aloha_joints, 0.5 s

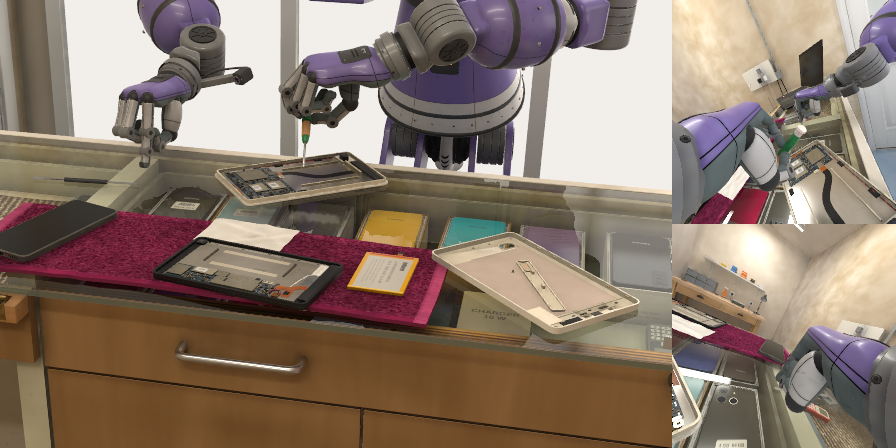R joints 125 64 -119 103 5 -48 112, 649 -342 35, 57 -2 -82, 78 -31 55, 0, tips 21 44 80, 18 46 124, 6 43 74, -10 40 66. L joints 114 16 -86 67 120 -37 -27, 610 -128 92, -1 -44 -90, -43 81 -39, 2, tips 18 -34 107, 19 -57 108, 6 -44 65, -10 -42 58. Torso joints 421. Camera 1964 187 538, -90 -18 -39, -20 98 2
[1.982, 0.281, -1.502, 1.164, 2.098, -0.653, -0.472, 0.02, 0.018, -0.034, 0.107, 0.019, -0.057, 0.108, 0.006, -0.044, 0.065, -0.010, -0.042, 0.058, 2.183, 1.124, -2.074, 1.806, 0.083, -0.831, 1.953, 0.00, 0.021, 0.044, 0.080, 0.018, 0.046, 0.124, 0.006, 0.043, 0.074, -0.010, 0.040, 0.066, 0.421]

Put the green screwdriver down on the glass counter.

[1.970, 0.316, -1.478, 1.107, 2.077, -0.778, -0.867, 0.00, 0.018, -0.037, 0.105, 0.019, -0.053, 0.106, 0.006, -0.044, 0.065, -0.010, -0.042, 0.058, 2.179, 1.122, -2.074, 1.805, 0.081, -0.832, 1.955, 0.00, 0.021, 0.044, 0.081, 0.017, 0.047, 0.125, 0.006, 0.043, 0.075, -0.010, 0.040, 0.066, 0.422]
